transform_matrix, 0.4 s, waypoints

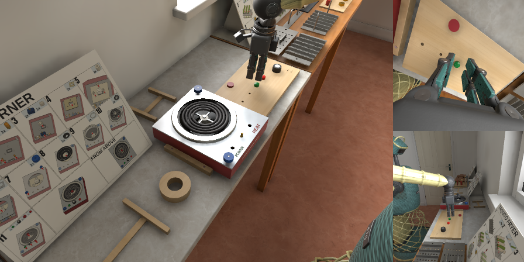R 637 -393 72, 0 0 -100, 25 -97 0, 28. Camera 355 397 664, 37 -57 -74, -83 -56 1
matrix: 0.969 0.246 -0.001 0.637 0.246 -0.969 -0.001 -0.393 -0.002 0.001 -1.000 0.072; gripper: 0.028

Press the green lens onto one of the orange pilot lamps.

matrix: 0.969 0.246 -0.001 0.631 0.246 -0.969 -0.001 -0.393 -0.002 0.000 -1.000 0.063
